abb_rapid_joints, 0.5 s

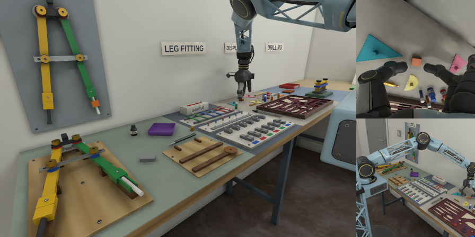R joints 15 69 -47 67 49 58 7, 738 -549 28, 4 -9 -100, 33 -94 10, 37, tips 0 -31 158, 30 124 157, 0 29 160, -30 123 159. Torso joints 490. Camera 134 533 297, 71 -62 -33, -67 -74 -4
MoveAbsJ [15.3,68.7,-46.8,67.0,48.7,57.8,6.9], vmax, fine, tool0;
g_MoveTo 37.0;
Set_thumb [0.0,-31.3,158.1];
Set_index [30.3,124.5,156.8];
Set_middle [0.0,29.1,160.0];
Set_ring [-30.3,122.7,158.8];
Set_torso [489.7];

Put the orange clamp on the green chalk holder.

MoveAbsJ [16.0,70.1,-45.8,66.3,49.1,56.5,6.9], vmax, fine, tool0;
g_MoveTo 35.9;
Set_thumb [0.0,-30.2,158.1];
Set_index [30.3,123.9,157.3];
Set_middle [0.0,28.1,160.0];
Set_ring [-30.3,125.2,156.4];
